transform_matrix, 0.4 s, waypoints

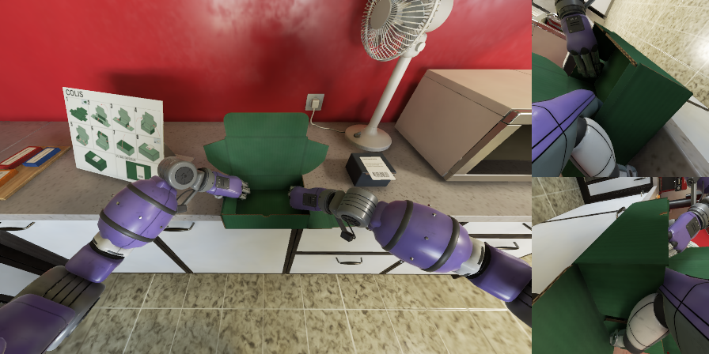R 497 -113 907, 73 -7 -68, 8 100 -2, 0, tips 13 33 125, 20 45 124, 4 48 123, -13 48 121. L 499 113 908, 43 5 -90, -3 100 4, 39, tips 14 -17 124, 20 -68 122, 3 -75 125, -12 -72 121. Base. Head 0 46. Camera 129 1 1386, 69 0 -72, 0 -100 0
right matrix: -0.679 0.078 0.730 0.497 0.038 0.997 -0.071 -0.113 -0.733 -0.021 -0.680 0.907; gripper: 0.000; thumb: 0.013 0.033 0.125; index: 0.020 0.045 0.124; middle: 0.004 0.048 0.123; ring: -0.013 0.048 0.121
left matrix: -0.903 -0.027 0.428 0.499 -0.006 0.999 0.049 0.113 -0.429 0.041 -0.903 0.908; gripper: 0.039; thumb: 0.014 -0.017 0.124; index: 0.020 -0.068 0.122; middle: 0.003 -0.075 0.125; ring: -0.012 -0.072 0.121
base: 0.000 0.000 0.000
head: 0.000 0.805

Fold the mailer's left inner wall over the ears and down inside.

right matrix: -0.680 0.078 0.729 0.497 0.035 0.997 -0.074 -0.116 -0.732 -0.025 -0.681 0.894; thumb: 0.016 0.052 0.119; index: 0.020 0.039 0.122; middle: 0.004 0.047 0.123; ring: -0.012 0.046 0.120
left matrix: -0.908 -0.026 0.419 0.499 -0.003 0.998 0.056 0.112 -0.419 0.049 -0.906 0.897; gripper: 0.052; thumb: 0.015 -0.018 0.125; index: 0.023 -0.095 0.124; middle: 0.004 -0.076 0.125; ring: -0.012 -0.076 0.121
